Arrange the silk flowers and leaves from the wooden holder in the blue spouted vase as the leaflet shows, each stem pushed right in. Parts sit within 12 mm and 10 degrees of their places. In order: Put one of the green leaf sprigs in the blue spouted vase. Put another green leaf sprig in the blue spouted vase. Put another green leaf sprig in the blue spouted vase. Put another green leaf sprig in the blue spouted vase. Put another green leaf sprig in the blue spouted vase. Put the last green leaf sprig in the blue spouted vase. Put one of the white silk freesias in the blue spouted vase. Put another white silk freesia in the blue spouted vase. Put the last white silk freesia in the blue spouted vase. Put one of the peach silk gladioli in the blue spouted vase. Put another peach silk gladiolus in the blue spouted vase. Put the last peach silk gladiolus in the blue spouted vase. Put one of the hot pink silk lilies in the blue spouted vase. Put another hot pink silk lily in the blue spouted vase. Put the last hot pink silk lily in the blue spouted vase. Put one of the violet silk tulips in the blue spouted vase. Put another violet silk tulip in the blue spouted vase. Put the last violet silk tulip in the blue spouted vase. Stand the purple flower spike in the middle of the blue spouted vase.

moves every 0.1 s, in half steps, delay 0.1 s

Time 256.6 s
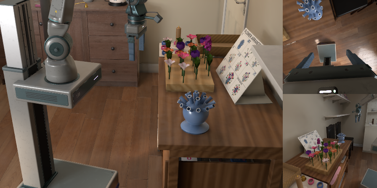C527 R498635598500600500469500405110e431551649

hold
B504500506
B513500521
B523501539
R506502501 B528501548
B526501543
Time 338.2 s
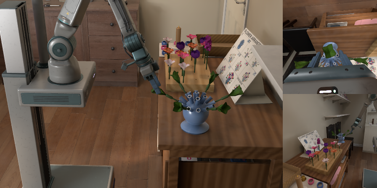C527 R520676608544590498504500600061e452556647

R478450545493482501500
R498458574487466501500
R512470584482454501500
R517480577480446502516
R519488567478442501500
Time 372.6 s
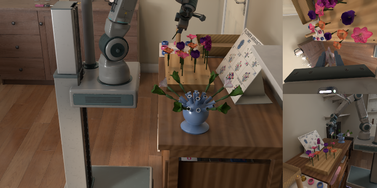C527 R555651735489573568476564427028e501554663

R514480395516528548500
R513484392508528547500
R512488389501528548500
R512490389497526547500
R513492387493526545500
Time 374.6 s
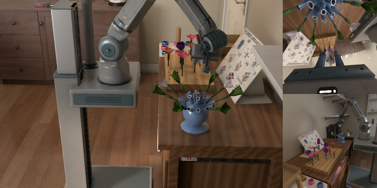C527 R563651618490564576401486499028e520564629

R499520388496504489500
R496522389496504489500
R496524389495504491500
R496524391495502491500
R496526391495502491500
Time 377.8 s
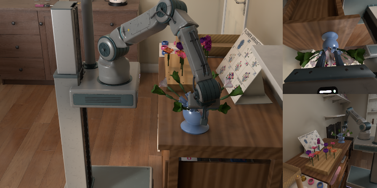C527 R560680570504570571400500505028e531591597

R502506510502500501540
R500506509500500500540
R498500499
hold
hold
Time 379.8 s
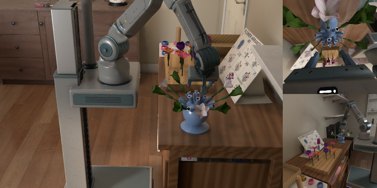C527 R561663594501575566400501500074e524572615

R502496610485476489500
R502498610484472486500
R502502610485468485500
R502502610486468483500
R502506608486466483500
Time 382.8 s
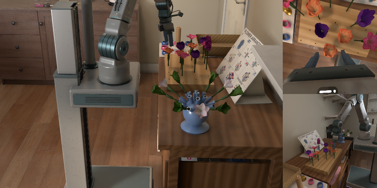C527 R543679756517598504526500404074e499564695

R498500499
hold
R500500500
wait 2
R501520498500498500500
R501540498
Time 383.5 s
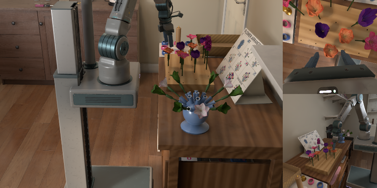C527 R543679757517598505527500404074e499565696

R501550498
R502548501
R502540501
R502532501
R502518501
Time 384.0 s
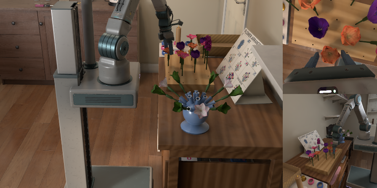C527 R543691757517598505527500404074e502569701

hold
hold
R500498500500500500460
R500500500500500500460
R500500500500500500460
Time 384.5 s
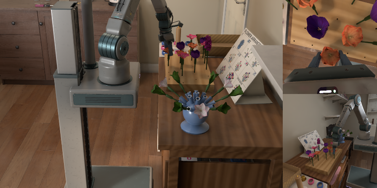C527 R543693757517598505527500404057e503571703

R501500498500500500490
R501500498500500500490
R500500500500500500490
R500498500500500500490
R500498500500500500490
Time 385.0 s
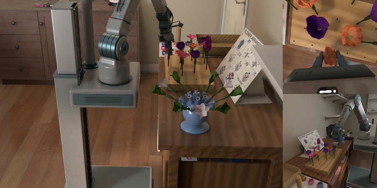C527 R543693757517598505527500404040e503571703

R500500500500500500490
R500500500500500500490
R500500500500498500490
R500500500500500500490
R498500499500500500490
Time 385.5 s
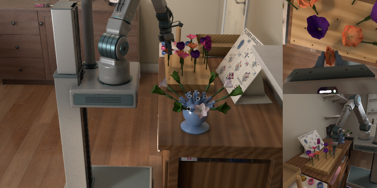C527 R543693757517598505528500404031e503571703

R498500499500500500490
R500494500500500500490
R500474500500500500490
R501450498500500500490
R501436494
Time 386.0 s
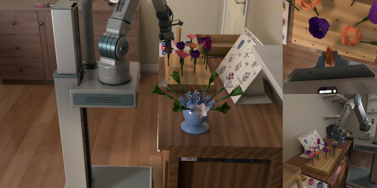C527 R543690757517598505528500404027e502570702

R500432485497498501500
R501438454492492503500
R502446420485484504500
R505460395475472507500
R505470384467462511500
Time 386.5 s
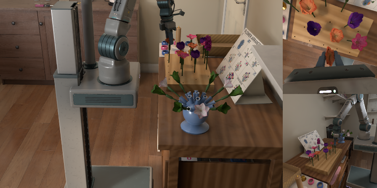C527 R544674745515599499536494407027e498561689

R509480381460458515500
R512486379460456517500
R518492379460454522500
R525496378461454524500
R534500379460454526500
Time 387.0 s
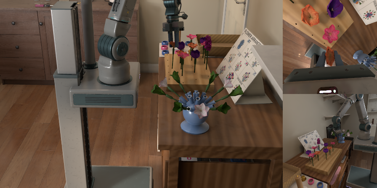C527 R547669713506595470571475434027e499557680

R537502381461454529500
R540502384462456531500
R540502384461458533500
R540500384464462532500
R538500384468464532500
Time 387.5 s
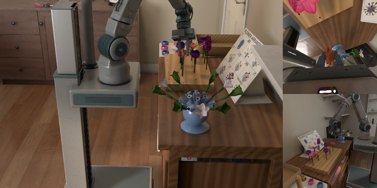C527 R557669683499580440595483475027e508560678

R535504386476472529500
R531510396484480521500
R522518420491488511500
R512522448
R504516476
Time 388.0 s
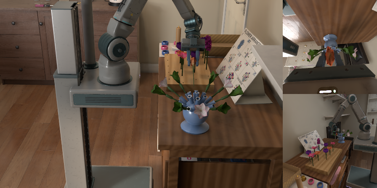C527 R564672657497569428600500495027e516563675

hold
hold
hold
hold
R498504479
R497508462
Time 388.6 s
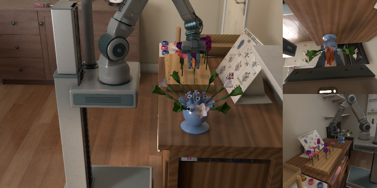C527 R564673655497569428600499496027e517564674

R497514462
R498516475
R500518480
R499516478
R499516473
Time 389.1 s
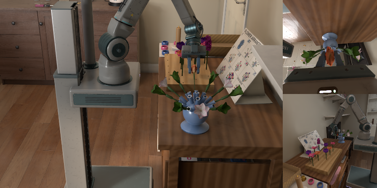C527 R564677648497569428600499495027e519564672

R499516473
R500516476
R498514479
R499508488
hold
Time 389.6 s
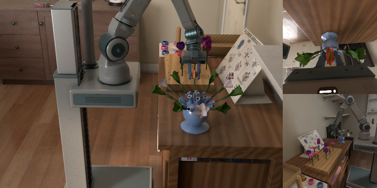C527 R564681642497569428600500496027e521565672

hold
R501502494502500501540
R500502496502500501540
R500502496500500500539
hold
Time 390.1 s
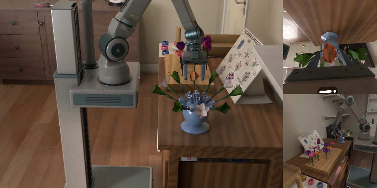C527 R564681641497570428600500496067e521565671

hold
hold
hold
hold
R501486518
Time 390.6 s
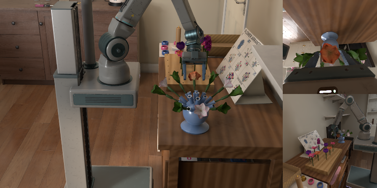C527 R564681641497569428600500496075e521565671

R502470540
R501458557501500498500
R501454566502500496500
R497456582505502489500
R495462596510504478500
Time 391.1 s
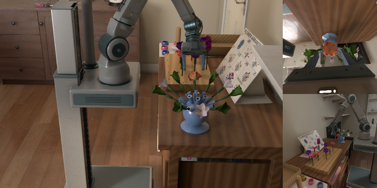C527 R564672654499570429600497496075e516563672

R493468606517506466500
R494474607523508458500
R494482607527512453500
R497486606530514452500
R499488607534516454500
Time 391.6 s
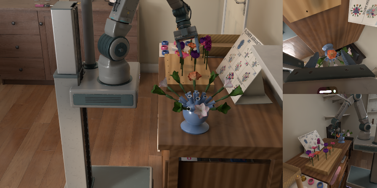C527 R562665682520579442592465484075e504558675

R501490607537518455500
R502494608541518457500
R504496609542518459500
R505498607547516464500
R505500607549516467500
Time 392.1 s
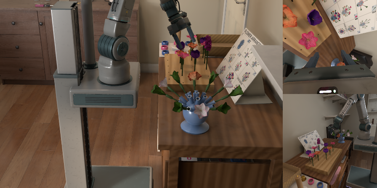C527 R563663710545582466568443454075e497556678

R507500608553514473500
R509502609554514476500
R511506608556514481500e491510535
R512510610557514486500
R516512612554518491500
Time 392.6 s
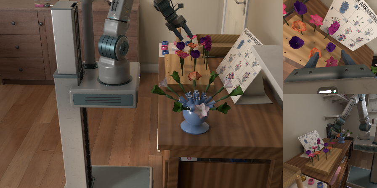C527 R565664739561579498548461422075e494558685

R521518610551522498500
R527524606542522503500
R532530601533522506500
R536540592524518506500
R538548578515512505500
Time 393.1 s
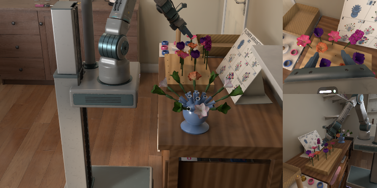C527 R571670768562577516531494405075e498567700

R532546551509506504500
R523538528
R513520510
hold
R502500496
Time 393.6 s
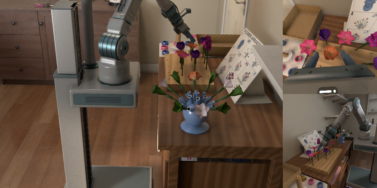C527 R577679778561577518527500404075e504577711

hold
hold
hold
R508520501
R514540502499500497500
R518550504
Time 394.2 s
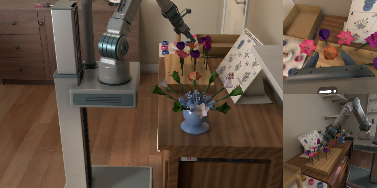C527 R578680777561577518527500404075e505578711

R515544506
R514536502
R512530503
R506518501
hold
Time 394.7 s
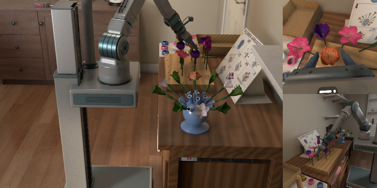C527 R582691779562577517527499404075e506586718

hold
R500500500500500500460
R500500500500500500460
R500500500500500500460
R500500500500500500490
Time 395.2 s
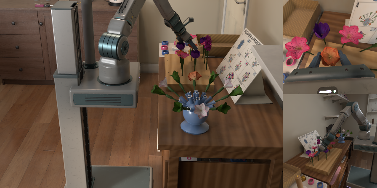C527 R582692779562577517527499404055e507587718

R500500500500500500490
R500500500500500500490
R500500500500500500490
R500500500500500500490
R500500500500500500490
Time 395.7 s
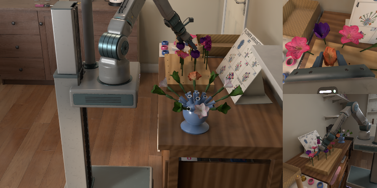C527 R582692779562577517527499404040e507587718

R500500500500500500490
R501500498500500500490
R501500498500500500490
R500500500500500500490
R500500500500500500490
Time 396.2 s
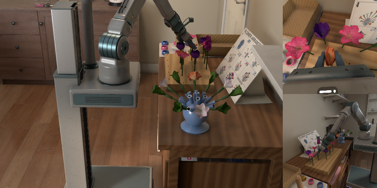C527 R582692779562577517527499404031e507587718

R500496500500500500490
R501474498500500500490
R500450500500500500490
R501434498
R500428496502502501500
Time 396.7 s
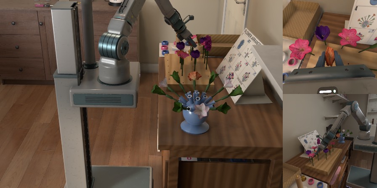C527 R582687779562577517527499404027e507584715

R507416479500504504500
R511408461500504509500
R517412442502508514500
R517422427502512521500
R517434416501518527500
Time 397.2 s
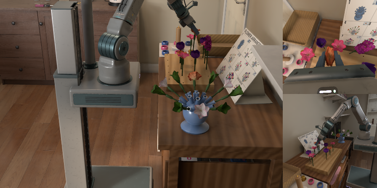C527 R584666771558580516524502403027e509572700

R519442408501522531500
R518450401500526535500
R517456398499528537500
R514464395496530538500
R511470391495532537500
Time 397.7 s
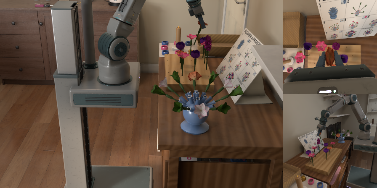C527 R588650747536593507502506400027e514564681

R507474390493532536500
R506476387491532535500
R504482386489532535500
R503488385487532534500
R501492384484534532500
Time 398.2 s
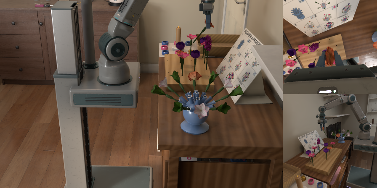C527 R590643718506600495473496404027e518563671

R502494383483534529500
R499500384483532529500e533516471
R499502384483532528500
R501504384482532525500
R500506386481532524500
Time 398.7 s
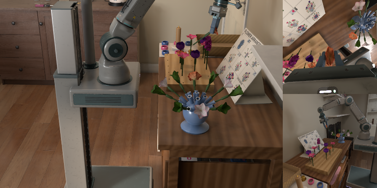C527 R590642688476596484450474418027e525566664

R502510387480530522500
R504512388478530521500
R504514388479528519500
R505516389479528517500
R509518390481526513500
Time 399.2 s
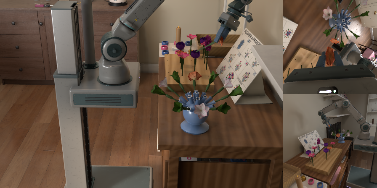C527 R590644658452585478437449441027e534572658

R513520392484522511500
R515524393488516508500
R519526393491512505500
R523526394496510500500
R526528396499506497500
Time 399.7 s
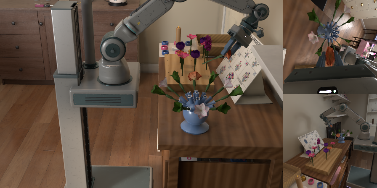C527 R594650629440577478433437460027e544582649

R528530397500504496500
R530532397502502495500
R529534399502500495500
R529538399502500495500
R529544406
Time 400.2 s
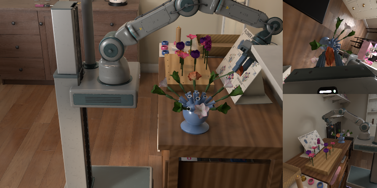C527 R601658602442579481430440462027e552594635

R525548415501500498500
R515548441501500498500
R504540467
R499522488
R499508497
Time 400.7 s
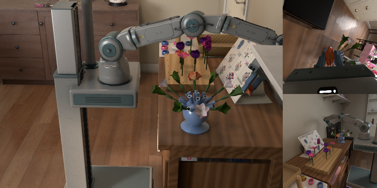C527 R606670584443581482429441462027e557611624

hold
hold
hold
R484506491
R470512484
R469512486
